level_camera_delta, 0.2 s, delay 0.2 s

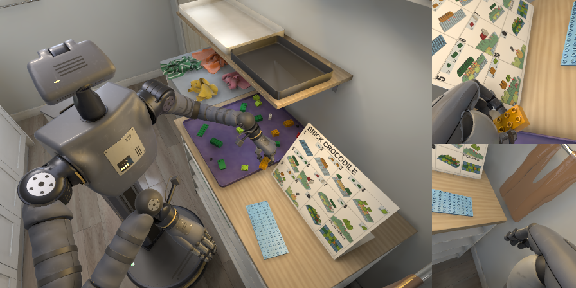R -117 772 298, 0 100 0, 92 0 -40, 96, tips 15 -12 123, 21 106 124, 4 106 125, -13 107 122, -28 104 102. L 156 904 697, 0 100 0, -86 0 50, 13, tips 15 -28 124, 15 -68 125, 6 -45 63, -10 -42 56, -22 -42 51. Base. Camera 976, -5 74 67, 100 7 0

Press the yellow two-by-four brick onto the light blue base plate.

R500500500 L483499399500466500487t504463483i507538482m500500500r500500500l500500500 B500500500
